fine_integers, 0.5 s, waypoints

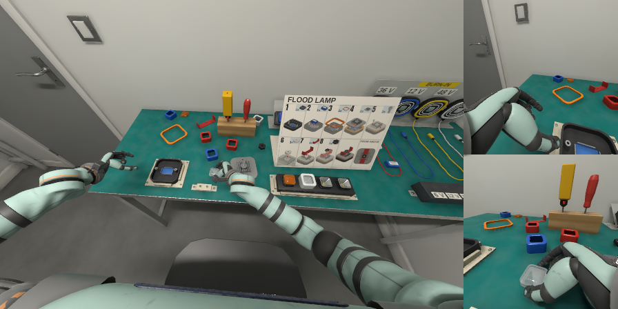R 446 106 12, 8 68 -73, 99 -13 0, 22, tips 13 15 104, 13 63 106, 5 36 60. L 410 403 118, 42 -55 -72, -79 -61 0, 33, tips 13 -8 104, 13 -71 105, 5 -36 63. Base. Camera 115 8 597, 59 5 -81, 7 -100 0
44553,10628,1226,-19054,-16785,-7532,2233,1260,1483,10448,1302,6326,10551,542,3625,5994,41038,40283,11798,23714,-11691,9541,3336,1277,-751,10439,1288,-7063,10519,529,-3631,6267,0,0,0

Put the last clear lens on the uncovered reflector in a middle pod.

44476,10263,7545,-19057,-16784,-7532,709,1384,2965,10152,1402,4835,10225,543,3633,5642,41033,40288,11796,23713,-11689,9541,3355,1281,-739,10437,1291,-7083,10519,529,-3630,6307,1,1,-4
